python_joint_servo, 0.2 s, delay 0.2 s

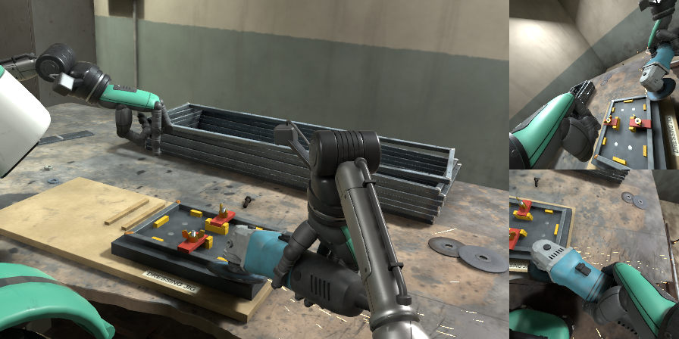R joints 94 67 -45 113 92 -103 62, 497 -240 126, -38 33 -86, 88 -16 -45, 25, tips 23 30 122, 18 77 124, 4 64 123, -12 64 120, -28 69 109. L joints 137 64 -90 114 99 -49 12, 582 111 216, 24 -24 -94, -69 64 -34, 0, tips 21 -44 80, 18 -45 124, 6 -44 74, -10 -40 66, -23 -38 60. Torso joints 75. Base. Camera 6 -509 500, 77 53 -35, 59 -80 7
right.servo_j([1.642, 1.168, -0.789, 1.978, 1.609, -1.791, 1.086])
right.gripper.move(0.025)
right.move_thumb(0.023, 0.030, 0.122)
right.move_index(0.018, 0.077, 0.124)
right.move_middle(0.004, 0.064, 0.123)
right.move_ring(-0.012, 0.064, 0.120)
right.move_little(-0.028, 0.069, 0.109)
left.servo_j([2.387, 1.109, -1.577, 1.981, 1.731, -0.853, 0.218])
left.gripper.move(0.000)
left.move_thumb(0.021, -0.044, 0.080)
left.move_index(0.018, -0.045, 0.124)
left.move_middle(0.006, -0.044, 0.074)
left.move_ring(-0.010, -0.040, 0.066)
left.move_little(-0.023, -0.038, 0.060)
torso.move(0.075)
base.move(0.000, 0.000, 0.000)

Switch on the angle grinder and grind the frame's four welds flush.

right.servo_j([1.645, 1.176, -0.783, 1.981, 1.615, -1.801, 1.083])
right.gripper.move(0.011)
right.move_thumb(0.024, 0.064, 0.106)
right.move_index(0.019, 0.050, 0.118)
right.move_middle(0.004, 0.055, 0.120)
right.move_little(-0.026, 0.067, 0.109)
left.servo_j([2.387, 1.112, -1.577, 1.985, 1.731, -0.852, 0.218])
left.move_index(0.017, -0.047, 0.124)
left.move_ring(-0.010, -0.040, 0.067)
